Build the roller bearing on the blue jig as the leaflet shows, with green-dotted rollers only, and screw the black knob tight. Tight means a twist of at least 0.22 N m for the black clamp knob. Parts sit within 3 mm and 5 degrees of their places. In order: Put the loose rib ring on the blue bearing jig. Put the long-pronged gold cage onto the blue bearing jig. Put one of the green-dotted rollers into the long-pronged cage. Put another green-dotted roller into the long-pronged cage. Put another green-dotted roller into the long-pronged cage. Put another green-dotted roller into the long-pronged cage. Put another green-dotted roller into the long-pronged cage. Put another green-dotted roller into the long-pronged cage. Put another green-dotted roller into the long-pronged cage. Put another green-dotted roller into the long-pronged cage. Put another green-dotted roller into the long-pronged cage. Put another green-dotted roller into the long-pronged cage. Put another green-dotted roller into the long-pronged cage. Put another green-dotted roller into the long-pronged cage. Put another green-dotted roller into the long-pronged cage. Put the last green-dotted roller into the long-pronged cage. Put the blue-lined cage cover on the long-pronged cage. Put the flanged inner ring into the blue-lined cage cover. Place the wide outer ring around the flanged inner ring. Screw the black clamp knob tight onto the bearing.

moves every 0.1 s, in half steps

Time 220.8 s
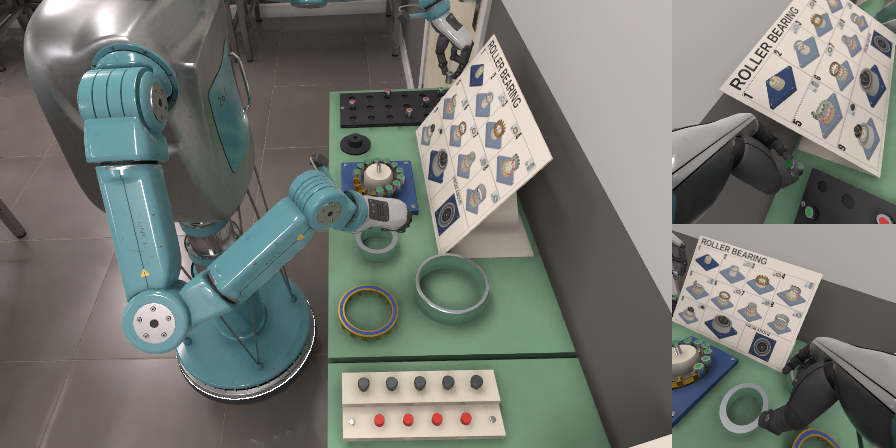C548 R514660398500591543600500500042t515507624i515586625m507544574e431644344 L564653517501600500416501554004t514467624i518441625m506456565e478616558

L433468424e486498518
L427488418499502501500t506476491m500499499
L425500415
L425502415
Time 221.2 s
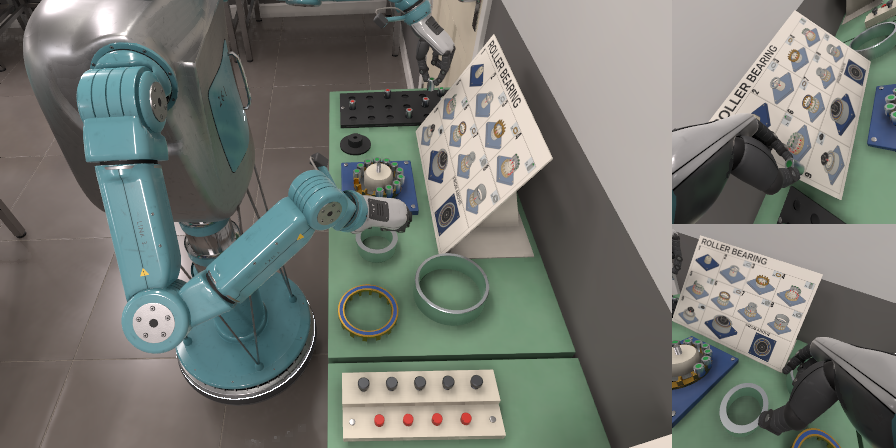C548 R514660398500591543600500500042t515507624i515586625m507544574e430644344 L549649500501600500416501555004t516467624i518441625m506455563e476618560

L426500416500502503500
L426500416
L425500415500502500500
L425500415500502500500
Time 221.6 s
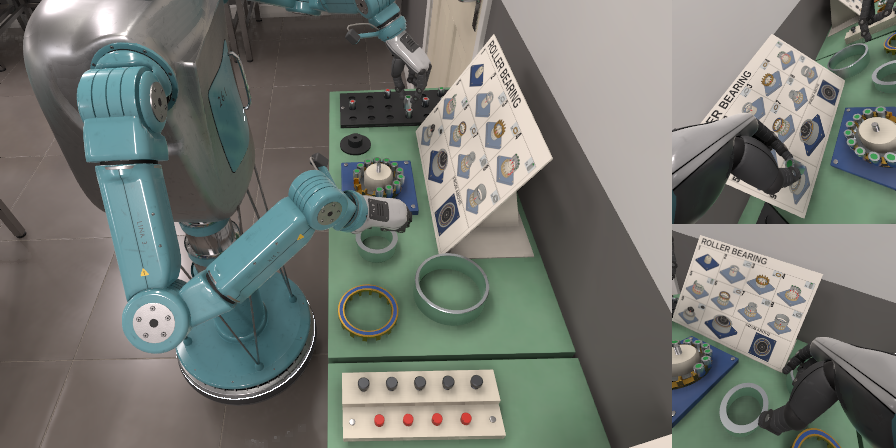C548 R514660398500591542600500500042t515507624i515586625m507544574e430644344 L533649483501600500417500556004t517468624i518441625m506455563e476622556

L425500415
L425500415500502500500
L426502416500504500500
L427506418
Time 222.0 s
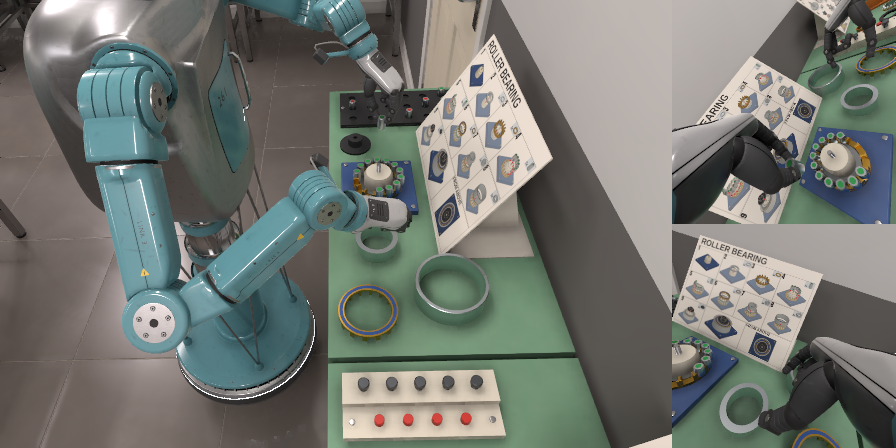C548 R514660398500591542600500500042t515507624i515586625m507544574e430644344 L517649465501600500418501557004t517468624i518441625m506455563e480626546

L433530424
L442556434e496536450
L463580458e482538476
L481592479
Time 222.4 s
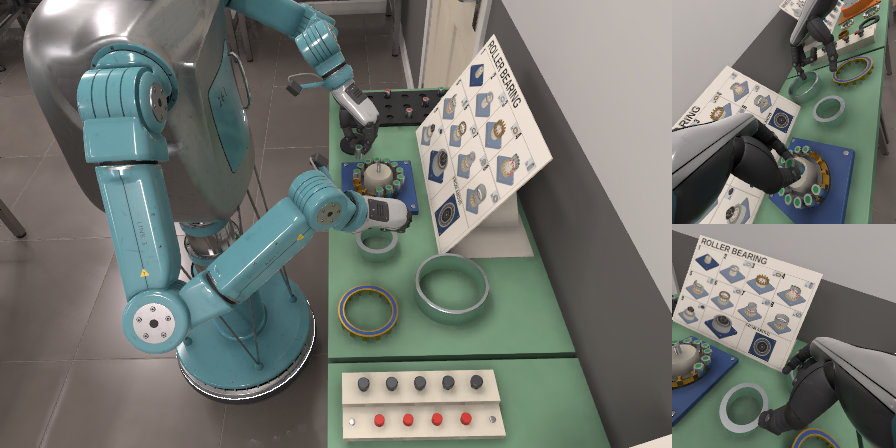C548 R514660398500591542600500500042t515507624i515586625m507544574e431644344 L506660452501600500418500557004t517468624i518441625m506455563e479634536

L493582495
L497560500
L500532500
hold
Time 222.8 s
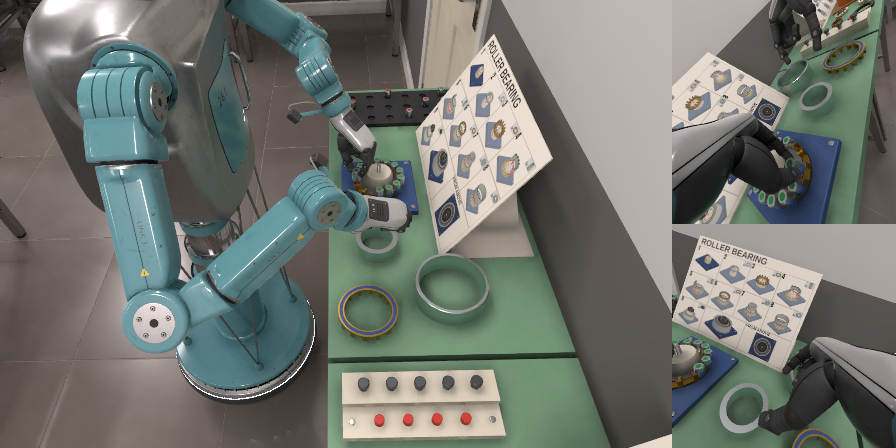C548 R514660398500591542600500500042t515507624i515586625m507544574e431644344 L505673451501600500418500557004t517468624i518441625m506455563e474639537

hold
L500500500
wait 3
L501502501501500499500
L503506503503500497500
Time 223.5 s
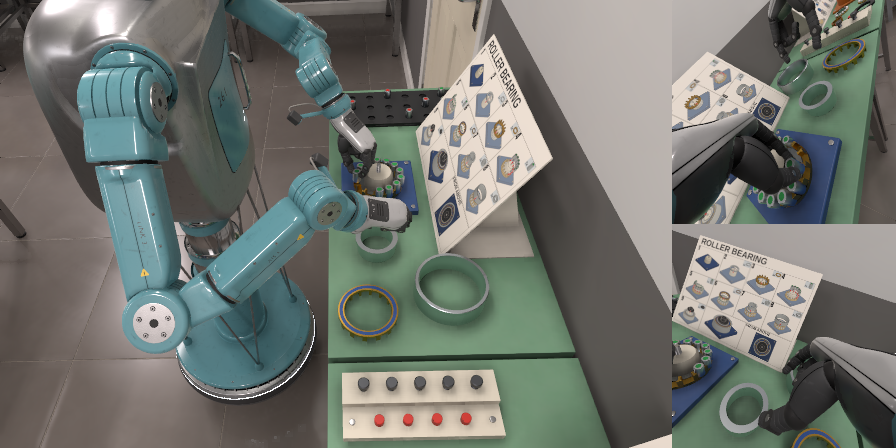C548 R514660398500591542600500500042t515507624i515586625m507544574e430644344 L505673451501600501418501558004t517468624i518441625m506455563e474639537

L503512503503500497500
L499516501
L499522501t505476491i502523490
L500524500
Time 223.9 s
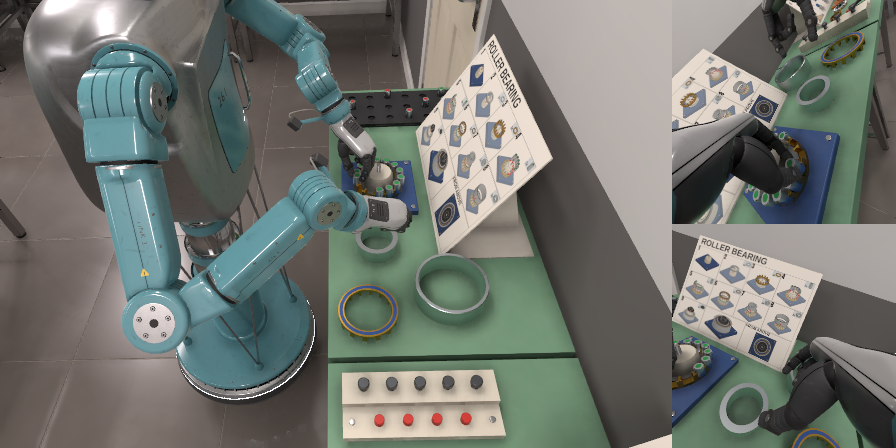C548 R514660398500591542600500500042t515507624i515586625m507544574e430644344 L505677452502600502418501558004t518467624i518441625m506455563e473640537

L500516500
L500506500
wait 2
Lt501488496i501512495
Lt499500500i500501500
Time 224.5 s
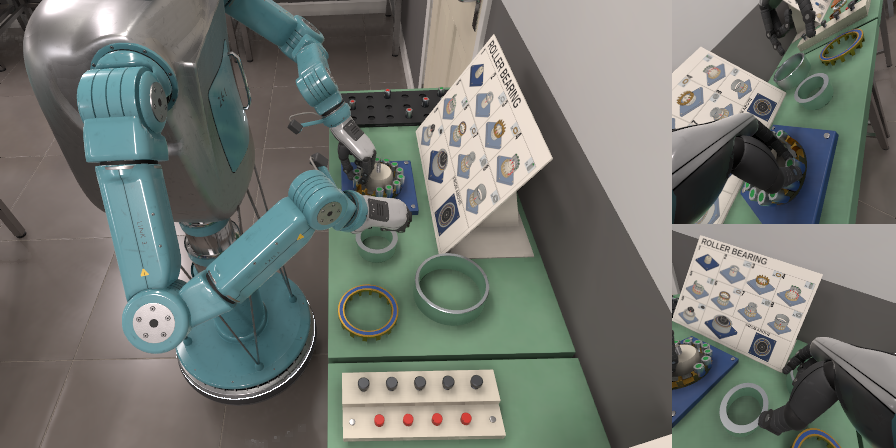C548 R514660398500591542600500500042t515507624i515586625m507544574e430644344 L505678452502600502418501558005t519468624i518441625m506455563e472641537

Lt500501500i500499500
Lt500501500i500499500
Lt500501500i500498500
Lt500502500i500498500
Lt498504500i499495500m500501504
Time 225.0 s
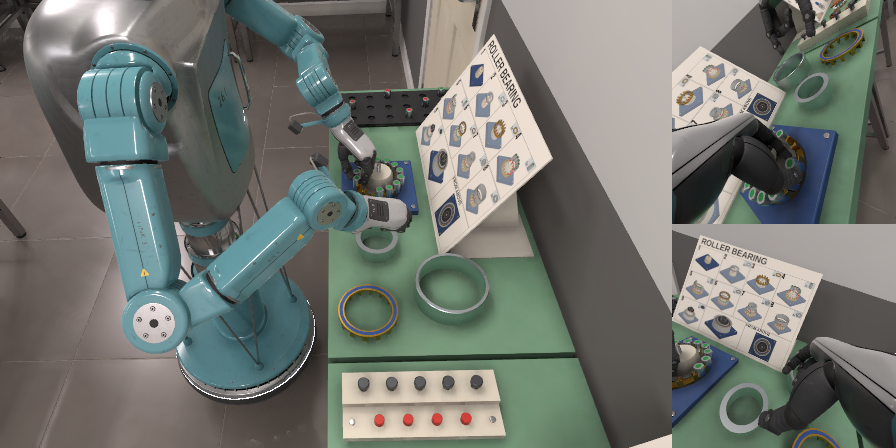C548 R514660398500591542600500500042t515507624i515586625m507544574e430644344 L505679452502600502418501558009t519470624i517438626m506455563e472641537

Lm500500506
Lt497502500i498497500m500500506
Lt498500500i498497500m500501506
L503490500
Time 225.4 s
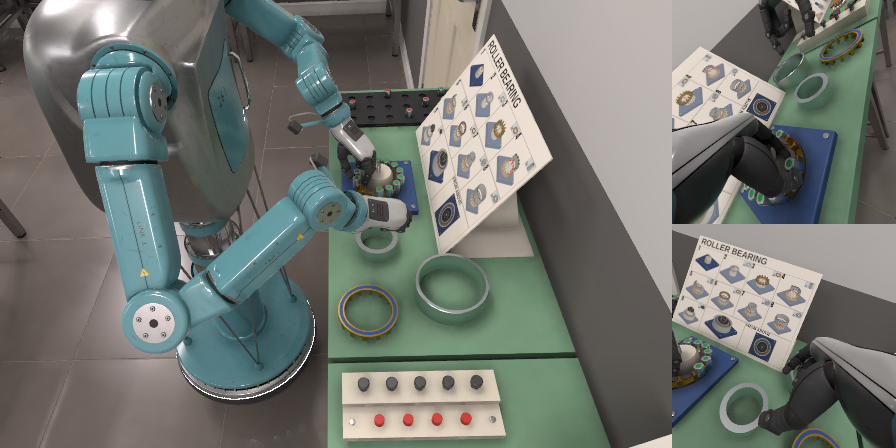C548 R514660398500591542600499500042t515507624i515586625m507544574e430644344 L505679451502600502418501558013t516474624i516435625m506456570e472641537

L503470500i498497500m500501503
L507450505t499500500m500500502
L511436512
L522446531500498500500t499504500i500496500e518468527
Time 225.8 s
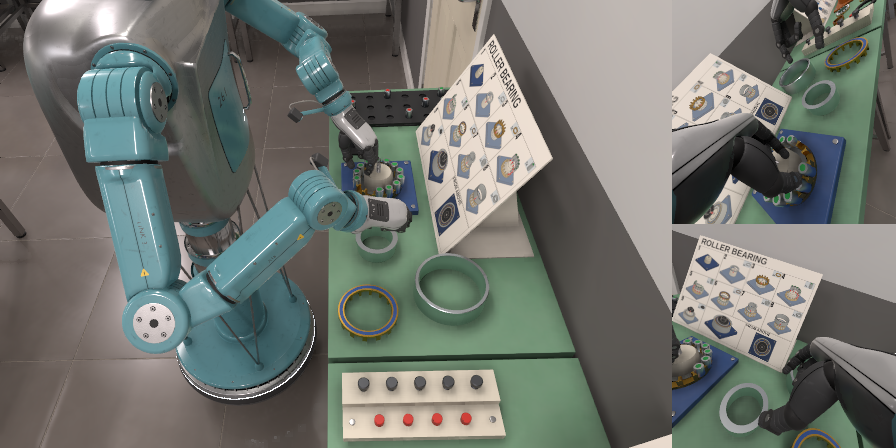C548 R514660398500591542600500500042t515507624i515586625m507544574e430644344 L506670453502600502418501557014t515473624i515432625m506457573e475638537

L544468559500496500500i501497500
L561488582500496500500t500503500m500500501
L567498588499494501500
L567500588499494501500
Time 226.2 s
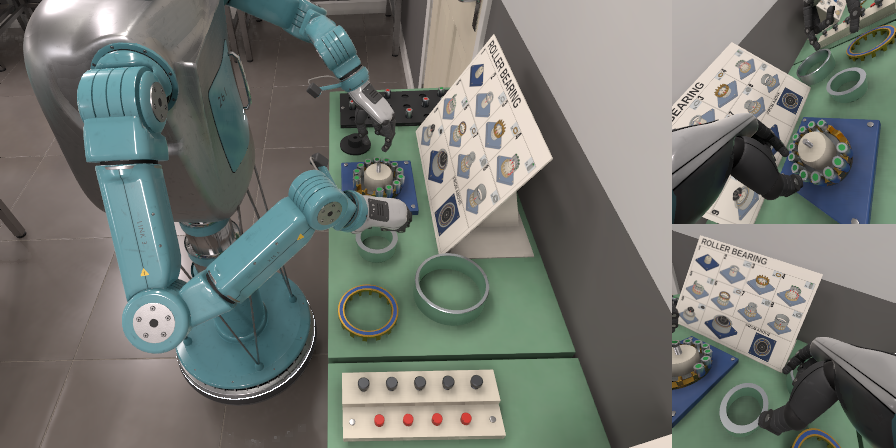C548 R514660398500591543600500500042t515507624i515586625m507544574e430644344 L517666467502600501416501555019t515477624i516429625m506457574e475631549

L567500588499492501500
L565500589500492500500
L565500589500494500500
L567500588500494500500
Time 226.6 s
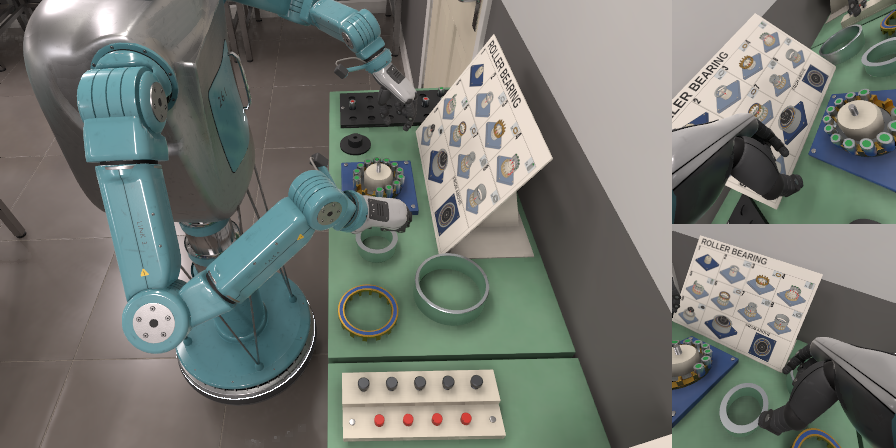C548 R514660398500591543600499500042t515507624i515586625m507544574e430644344 L531666486501600501414500551019t515477624i516429625m506457574e471626559

L567498588500492500500
L567500588499492501500e497472524
L567500588499494501500
L565500589500494500500
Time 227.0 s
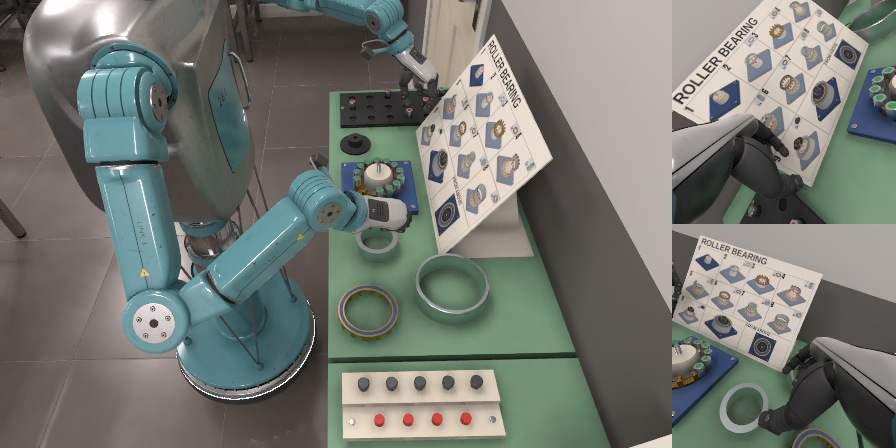C548 R514660398500591543600500500042t515507624i515586625m507544574e430644344 L545666504500600500412500547019t515477624i516429625m506457574e470620564

L565500586500494500500
L567500588500492500500
L567500588500492500500
L560514580500494500500
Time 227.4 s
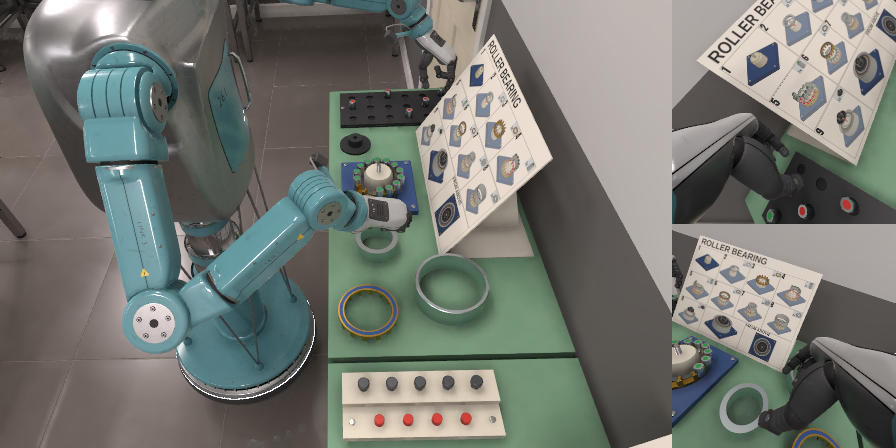C548 R514660398500591542600499500042t515507624i515586625m507544574e431644344 L559666522499600500409499542019t515477624i516429625m506457574e473618564

L552536568
L535548549
L517546525
L505534509
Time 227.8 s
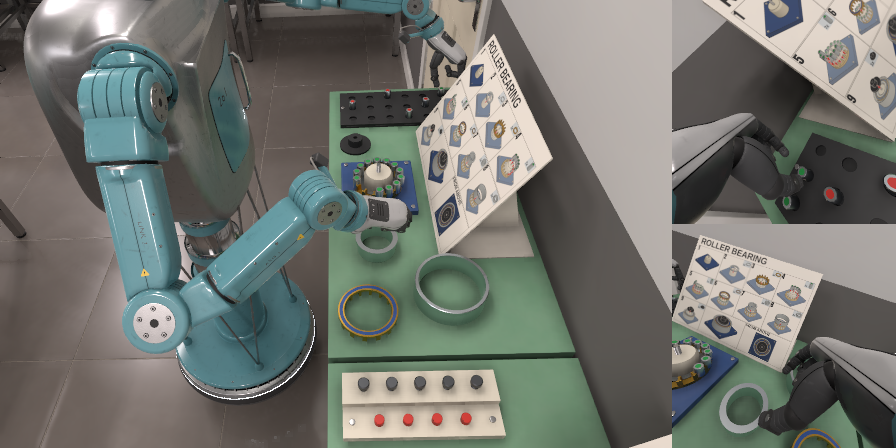C548 R514660398500591542600500500042t515507624i515586625m507544574e431644344 L567674533499600499409499541019t515477624i516429625m506457574e476619559

L501518501
hold
hold
hold
hold
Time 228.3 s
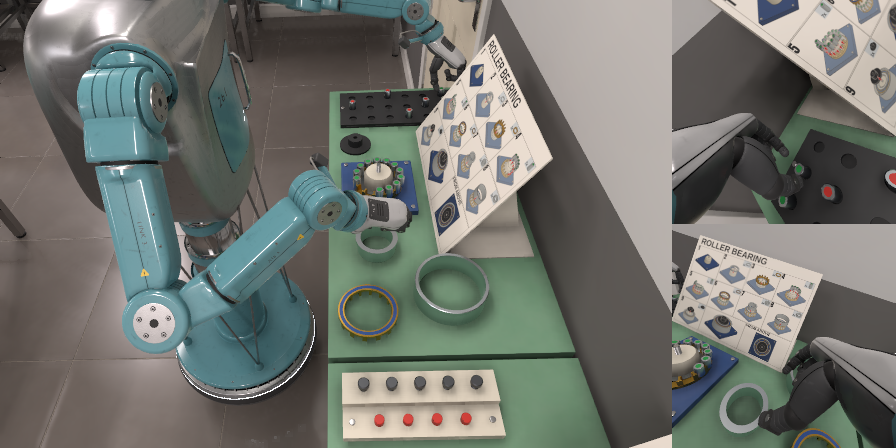C548 R514660398500591542600500500042t515507624i515586625m507544574e431644344 L567676533500600500409500541019t515477624i516429625m506457574e476620558

L501514499500498500500
L501528499
L501534499
L500530500
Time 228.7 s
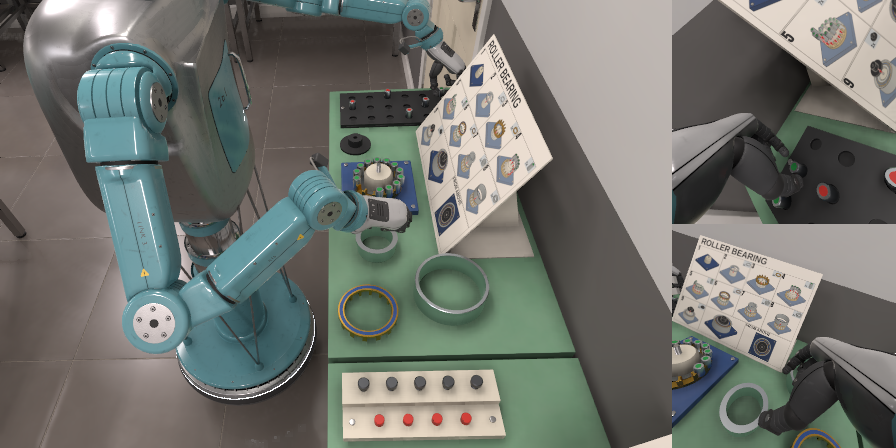C548 R514660398500591542600500500042t515507624i515586625m507544574e431644344 L567680533499600500408499540019t515477624i516429625m506457574e476621556

L500518500
L500508500
hold
Lt500497500i499502500
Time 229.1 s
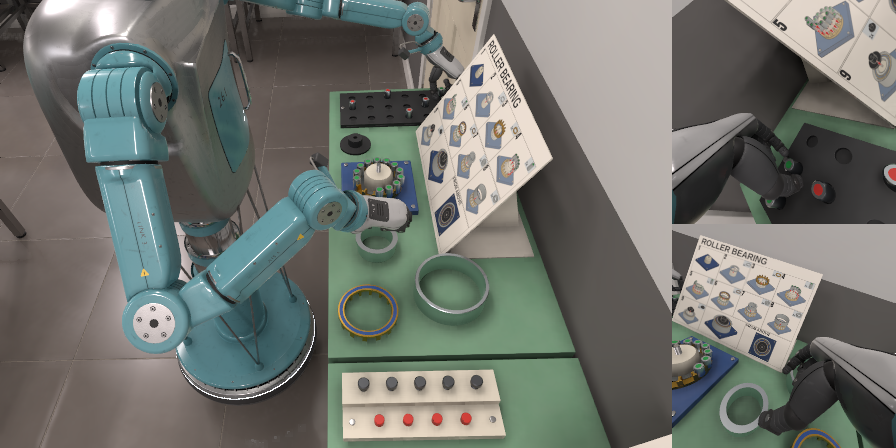C548 R514660398500591542600500500042t515507624i515586625m507544574e431644344 L567683533499600500408500540019t515477624i516429625m506457574e477622555

Lt500495500i499505500
Lt500495500i500505500
Lt500496500i500505500
Lt500496500i500505500
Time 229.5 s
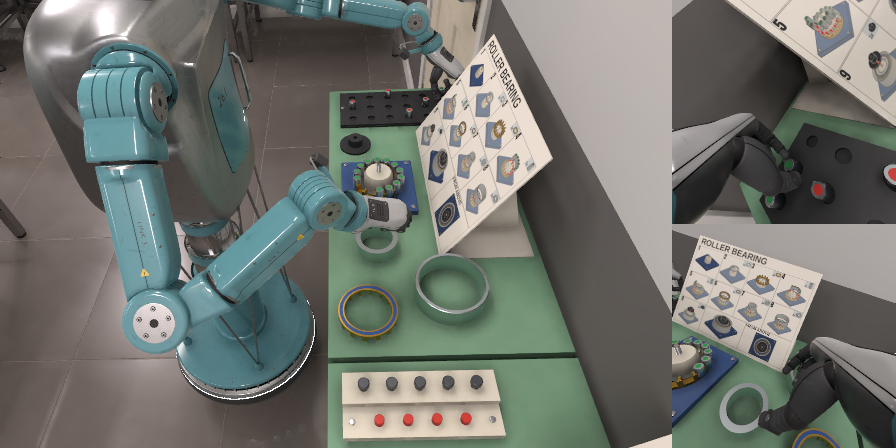C548 R514660398500591542600500500042t515507624i515586625m507544574e431644344 L567683533499600500408500540011t515472624i515434625m506457574e477622555

Lt500496500i500505500
Lt500496500i501506500
Lt500496500i501506500
Lt500496499i501505499
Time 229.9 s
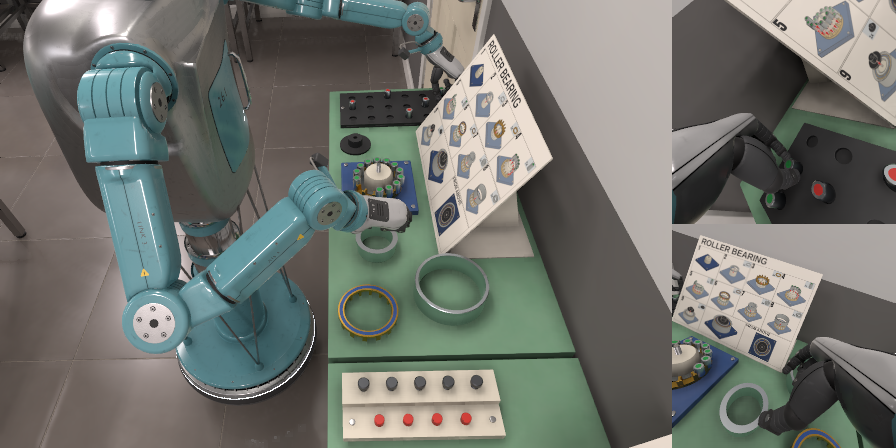C548 R514660398500591542600500500042t515507624i515586625m507544574e431644344 L567683533500600500408500540006t515469625i516439626m506457574e477622555

Lt501486495i502514494m500500497
Lt502477491i504522490
Lt503475490i505524489m500500497
L500494500t503475490m500500497
